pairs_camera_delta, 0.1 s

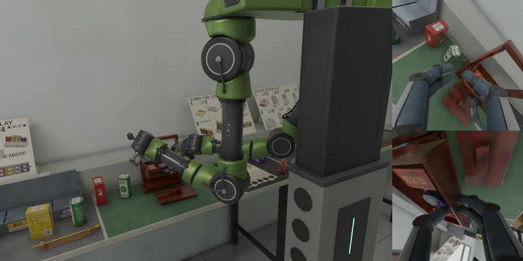R -139 184 1287, -53 74 41, 25 60 -76, 1, tips 0 -11 145, 12 9 146, -12 7 146. L -255 124 1182, -43 54 72, 41 -59 70, 18, tips 0 18 145, 12 -17 147, -12 -16 146. Base. Camera 664, -4 -96 -27

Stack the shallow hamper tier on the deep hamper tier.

R: position x=-13 y=-3 z=+32 rotation rx=+0.3 ry=-0.1 rz=+0.2 grip=-1 thumb thumb_x=+0 thumb_y=+19 thumb_z=-10 index index_x=+0 index_y=-16 index_z=-7 middle middle_x=+0 middle_y=-14 middle_z=-7 | L: position x=+0 y=+0 z=+0 rotation rx=+0.1 ry=+0.0 rz=+0.0 grip=+1 thumb thumb_x=+0 thumb_y=+0 thumb_z=+0 index index_x=+0 index_y=+0 index_z=+0 middle middle_x=+0 middle_y=+0 middle_z=+0 | base forward=+0 left=+0 turn_left=+0.0
